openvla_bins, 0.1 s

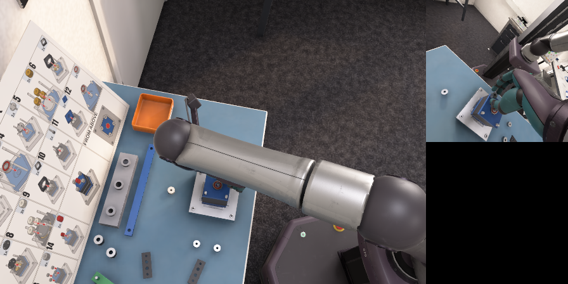R 38 73 870, -6 42 90, 100 2 6, 17, tips 15 31 124, 24 62 125, 6 62 125, -10 40 66, -22 39 59. Base. Camera 925, 6 -42 -91

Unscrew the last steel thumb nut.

128 128 128 128 128 128 27 128 130 128 128 126 128 128 126 128 128 128 128 128 128 128 128 128 128
